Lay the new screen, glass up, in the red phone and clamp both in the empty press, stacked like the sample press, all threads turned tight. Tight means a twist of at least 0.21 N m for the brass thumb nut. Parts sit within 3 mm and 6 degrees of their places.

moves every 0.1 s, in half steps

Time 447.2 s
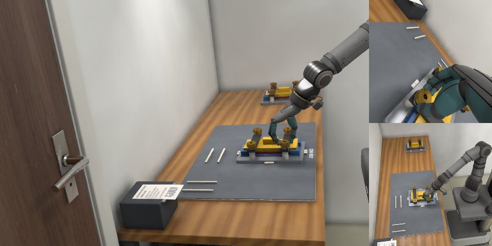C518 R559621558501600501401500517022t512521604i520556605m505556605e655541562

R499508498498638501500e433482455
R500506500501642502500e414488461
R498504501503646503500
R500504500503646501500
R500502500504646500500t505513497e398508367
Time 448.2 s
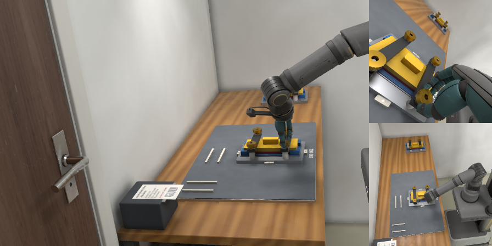C518 R559622558500600501543499590022t512521604i520555605m505555604e622545526

hold
hold
R498500501498508501500
hold
hold
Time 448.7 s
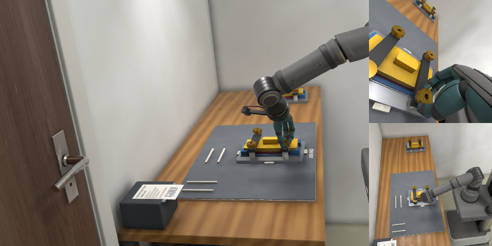C518 R559622557500600501561499579022t512521604i520556605m505556604e617548523

Rt504512497i499494498
R496500502498496501500t502505500i499497500m500498500
R496500502498482501500t500499500i500501500m500501500
R498500501497462499500t500499500i500501500
R498500501499426498500t500498500i500502500m500502500e556466539
R501496502499396498500t500498500i500502500m500502500
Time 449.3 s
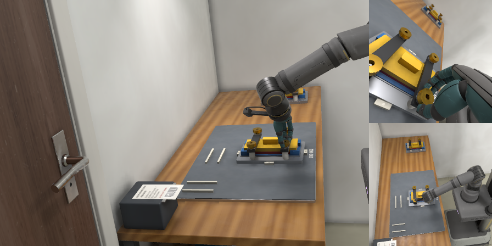C518 R559622558500600500548499588026t511519604i520558605m505557605e620546525

R501496502500372500500t500496500i500504500m500504500
R500498500498362501500i500503500
R499502498497358499500e592474676
R499504498497356499500t501500500i500502500m500502500
R497502499500356500500t501500500e587520678
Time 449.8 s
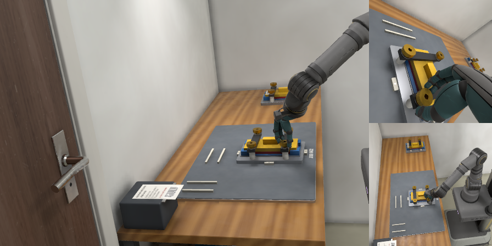C518 R559622558501600500472500596033t511516604i520561605m505561605e638538552

R497498499499358503500
R497498499499358503500
R500498500499358503500
R501498502501358502500
R499498503501358502500
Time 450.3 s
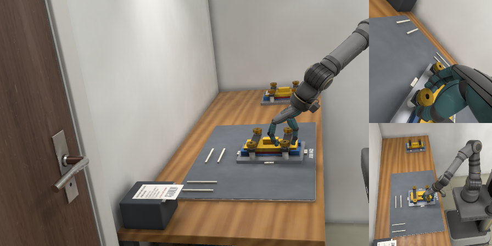C518 R559622557501600500403501523034t512516604i520563605m505562605e653550584

R498500501501358502500
R498502501500358500500
R498504501500356500500m500501500
R500504500500354500500
R499502498498354501500e393626545
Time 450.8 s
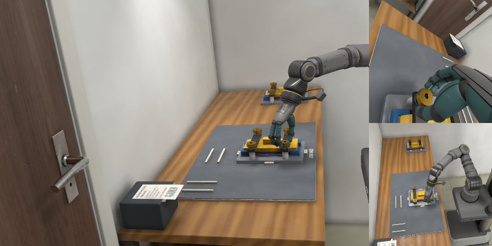C518 R559622558501600501418501443034t512516604i520563605m505563605e648580607

R499502498497354499500
R499500498497356499500
R500502500500356500500e367546483
R500500500500356500500
R500500500500358500500
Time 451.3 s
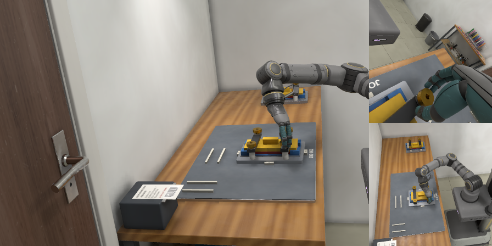C518 R559622558500600500509500400035t512516604i520563605m505563605e624594608

R500498500500370500500e397474453
R498498501500390500500e423448452
R498496501500426500500
hold
R500498500500484500500
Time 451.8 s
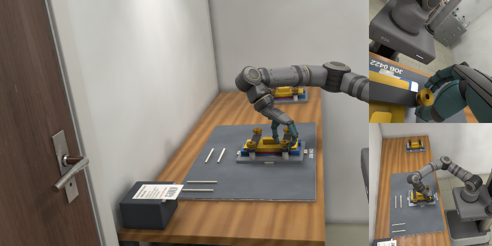C518 R558622557500600500569500428035t512516604i520563605m505563605e610589601

hold
hold
hold
Rt501502500i500497500m500498500e504488498
R501500502t501505500i500495500m500496500
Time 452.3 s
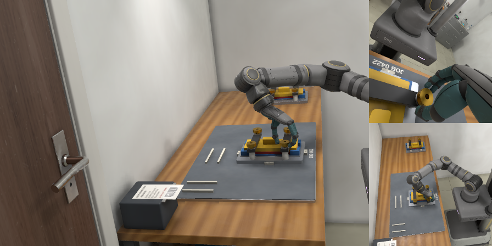C518 R559622557500600500571500429033t512516604i520561605m505562605e610588601

Ri500495500
Rt500504500i500495500m500496500
R500500500500502500500t500503500i500495500m500496500
R500500500500504500500t500499500i500495500m500496501
R500500500500514500500t500499500i500499500m500501500
R500500500500532500500t500506499i499497499m500499499
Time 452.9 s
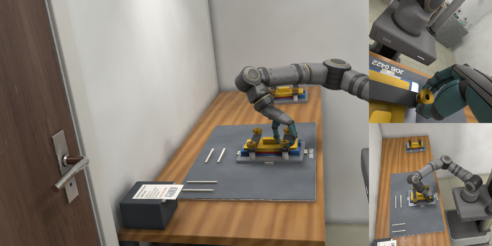C518 R559622557500600500569500428025t513519604i521556606m505558605e610587601

R500500500500566500500t501512497i499495498m500497498
R501500502500600500500t501514497i499493498m500495498
R500500500500626500500
R500500500500638500500i499493498m500494499
R500500500500642500500
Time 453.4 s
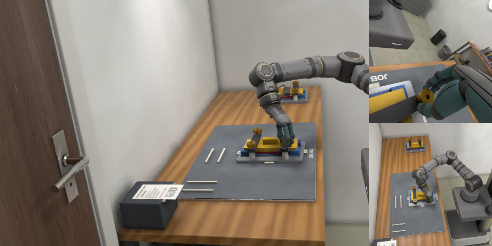C518 R559622558501600501515501401022t512522604i521555605m506557604e626583606

R498498501499644503500t503512497
R498500501499644503500i498493498e631416470
R499500503499644503500
R501498502499642503500
R499498503499642503500
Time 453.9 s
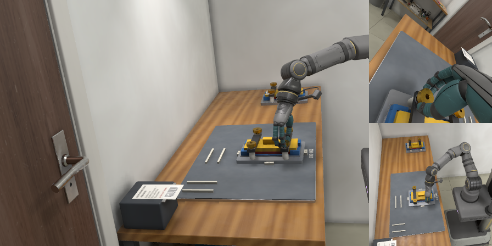C518 R559622557500600501428501431022t513522604i520556605m506557605e650566600

R499498503499642503500
R499498503499642503500
R500502500500638500500
R501508497499632498500e474438342
R499508498499632498500e454468407
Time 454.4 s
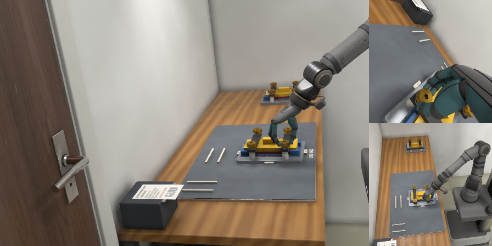C518 R559622558500600501400500508022t514522604i520556605m506557605e655541562

R500504500500634500500e436484451
R499502503501640502500e417488457
R499502503503644503500
R501502502504644500500
R501500502504646500500e397508370
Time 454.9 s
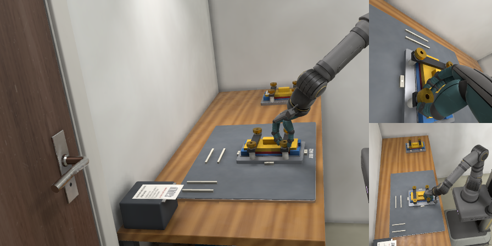C518 R559622558500600499453501588022t513521604i520556605m506556605e641538551

R500500500504644498500
R500498500504644500500e400542351
R499496498504632500500
R499498498502618499500
R499500498500586500500
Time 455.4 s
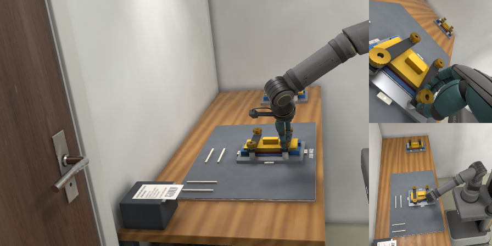C518 R559623558500600500535500594022t513520604i520555605m506555605e622545527

hold
hold
hold
R499498498499502498500
hold
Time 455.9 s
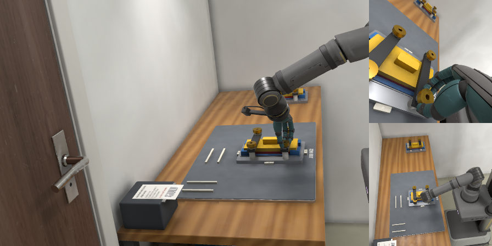C518 R559623558499600500561500580022t512521604i520555605m506555605e617548523

hold
Rt502512497i499495499m499497498
R500500500499496498500t501506499i500498499m500498499e503496507
R500500500500482500500t500499500i500500499m501500500
R500500500500462500500t500498500i500501500m501501500
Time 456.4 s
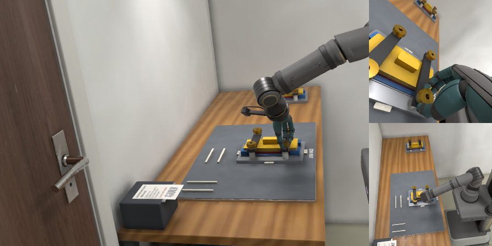C518 R559623558500600500559500580023t512520604i521556605m505556605e617548524

R500498500500428500500t500498500m500502500
R501498502500396500500t500498500i500502500m500502500e577452567
R501498502499372498500t500496500i500503500m500504500
R500500500499362498500i500503500
R499502498499358498500i500504500m500503500e592476674
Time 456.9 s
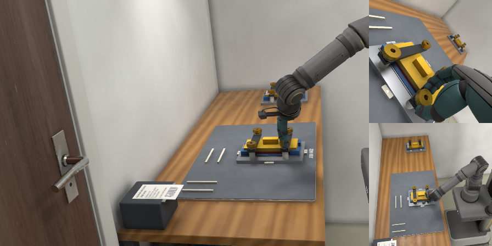C518 R559622558500600500499500600031t512516604i521559605m506561605e631539537

R499504498500358500500t500499500m500502500
R497502499498358501500e588522682
R497498499498358501500i500501500
R497498499498358501500
R500498500499358503500
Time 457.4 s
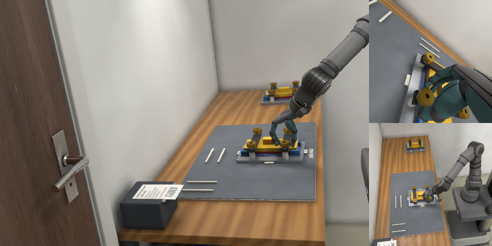C518 R559623557502600500418501558035t512515604i521562605m506563605e647543571

R499498503499358503500
R499498503499358503500
R499500503501358502500
R498502501500356500500i499501500
R500504500500356500500
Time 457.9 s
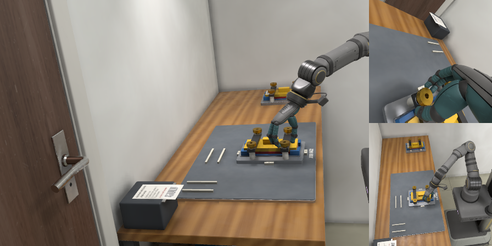C518 R559622558501600501405501469035t512515604i520562605m506563605e654568601

R499502498498354501500
R499502498498354501500e396626547
R499502498498354501500
R499502498498356501500
R500502500500356500500e369544484
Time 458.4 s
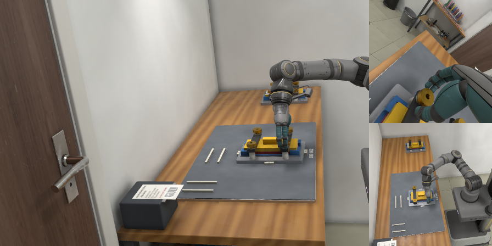C518 R559623558500600500471501404035t512515604i520563605m506563605e635592610

R500500500500356500500
R498500501500358500500
R498498501500370500500e397472453
R498498501500390500500e423448452
R500496500500426500500
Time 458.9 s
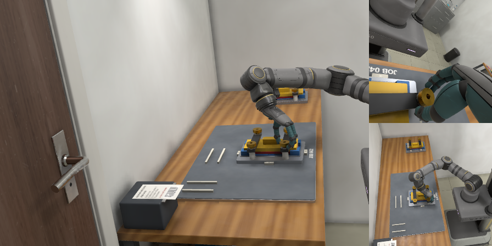C518 R559623558500600500557500418035t512515604i520563605m506563605e613592603

hold
R500498500500484500500
hold
hold
hold
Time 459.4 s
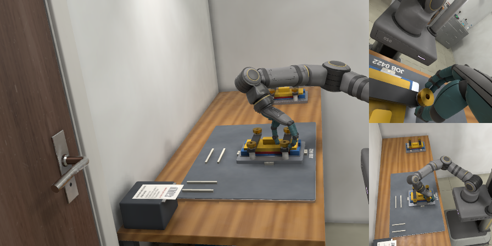C518 R559623557500600500571500429035t512515604i520563605m506563605e610588601

Rt500503500i500498500m499498500e504488498
R501498502t500505500i500496500m499496500
hold
Rt500504500i500496500m500496500
R500498500500502500500t500503500i500496500m500496500
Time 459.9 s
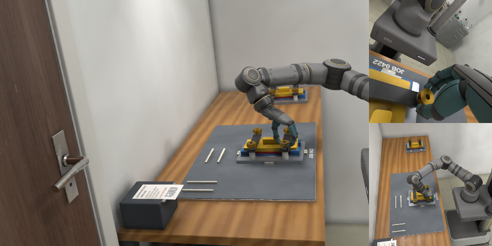C518 R559622558500600500571500429027t512519604i520559605m505559605e610587601

R500498500500504500500t500503500i500496500m500496500
R500498500500514500500t500498500i500498500m500501500
R500498500500532500500t501504499m500499499
R500500500500566500500t501510498i500497499m500496499
R500500500500600500500t501512498i500496499m500495499
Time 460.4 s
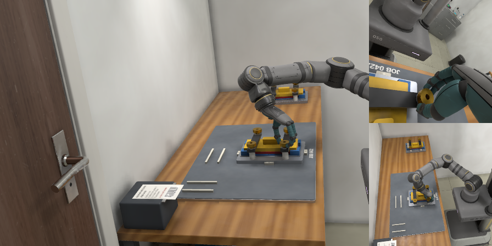C518 R559622557500600500560500420024t512520604i520557605m505557605e613586602

R500500500500626500500t501509498i500497499m500496499
R500498500500638500500i499497499
R500498500500642500500t502510498i499496499m500495498
R500498500498644501500t502511497e637436494
R500500500498644501500t502512497i499495499m500494498
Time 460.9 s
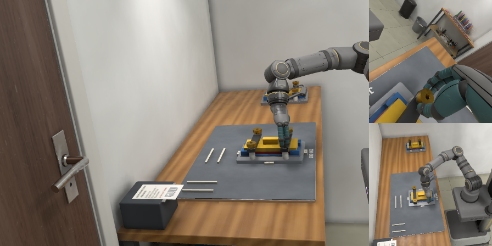C518 R559622557501600501467501405023t512521604i520557605m505557605e636578606

R501498502499644503500t502513497
R500498500499642503500i499494499
R498498501499642503500
R498496501499642503500
R498498501499642503500
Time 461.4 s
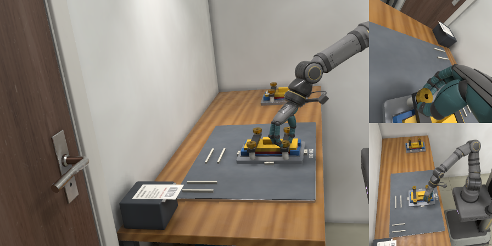C518 R559622558500600501407501463023t513522604i520558605m506557605e655553587

R500502500498638501500
R501510497497632499500
R499510498497632499500
R499506498498636501500e435482454
R498504501501642502500e416488462
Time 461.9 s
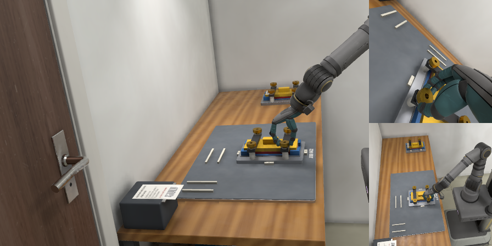C518 R559622558502600499413502549022t512522604i520557605m505557605e651539558

R498504501503644501500
R498504501503644501500
R500502500504644500500e398508372
R500500500503646501500
R500498500503644501500
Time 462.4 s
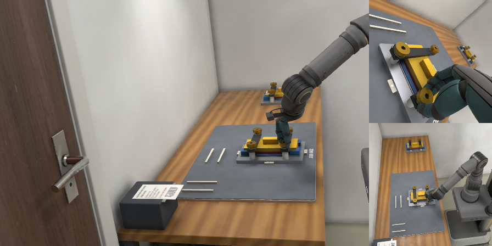C518 R559623558501600500489500599022t512521604i520556605m505556604e632539541

R497498499503634501500t504513497e406552377
R497500499500618500500
R497500499500586500500
hold
R498498501498524501500
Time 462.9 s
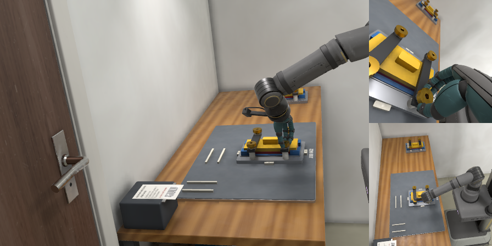C518 R559623557500600501559499581022t512521604i520556605m505556604e618547524

hold
hold
hold
Rt504512497m500496499
R498498501500496500500t502505499i500498499m500498499
R498498501500482500500t500499500i500501500m500501500
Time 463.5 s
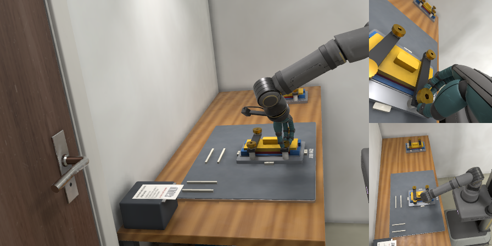C518 R559623557500600501561499580023t512521604i520557605m505556604e617548523

R498498501500462500500t500499500i500501500
R499498503497428499500t500498500i500502500m500502500e556464539
R499498503497396499500t500498500i500502500m500502500
R501498502497372499500t500496500i500504500m500504500
R500498500500362500500
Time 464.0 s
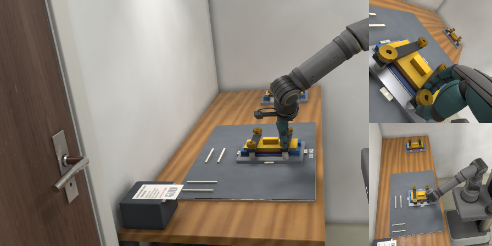C518 R559622558500600500509500600031t512517604i520561605m505560605e627542531

R499502498500358500500t500497500e592472676
R499504498500356500500t500499500i500502500m500502500
R499502498500356500500t501500500e588520680
R499498498498356501500
R497498499498358501500
